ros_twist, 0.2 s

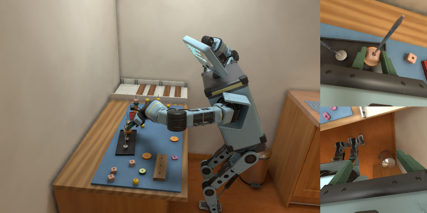R 157 -396 1195, 0 0 -100, 1 -100 0, 110. L 651 172 955, 71 -1 -71, -1 -100 1, 36. Base. Camera 338 1461 1761, 8 -89 -45, -99 -10 2

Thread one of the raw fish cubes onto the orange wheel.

right_twist: {linear: {x: 0.000, y: 0.000, z: 0.000}, angular: {x: 0.00, y: 0.00, z: 0.00}}
right_gripper: {position: 0.110}
left_twist: {linear: {x: 0.000, y: 0.000, z: 0.000}, angular: {x: 0.00, y: 0.00, z: 0.00}}
left_gripper: {position: 0.039}
cmd_vel: {linear: {x: 0.000, y: 0.000}, angular: {z: 0.00}}
